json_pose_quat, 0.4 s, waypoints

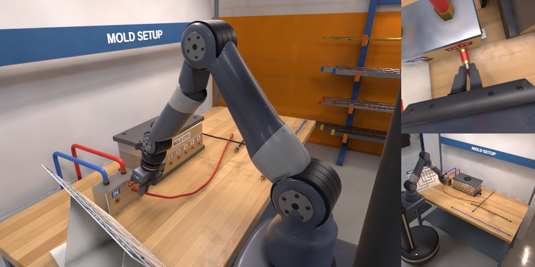R 577 -52 58, 39 -1 -92, -1 -100 0, 10. Base. Camera 1 497 588, 48 -78 -39, -86 -52 -3
{"arm": {"position": [0.577, -0.052, 0.058], "rotation": [0.003, 0.980, -0.005, 0.199], "gripper": 0.010}, "base": [0.000, 0.000, 0.000]}

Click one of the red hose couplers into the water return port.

{"arm": {"gripper": 0.034}}
